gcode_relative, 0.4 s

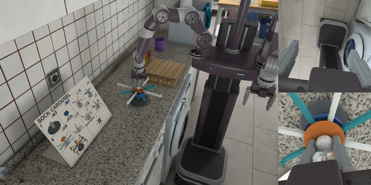R 250 -515 119, 0 0 -100, -36 93 0, 32. L 384 156 280, 0 0 -100, 0 -100 0, 94. Base. Camera 1375 -45 971, -74 -31 -59, -39 92 0

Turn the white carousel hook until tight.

T1 G91 G1 X0.0 Y-0.5 Z-0.1 A0.2 B0.0 C-0.1 S43.2
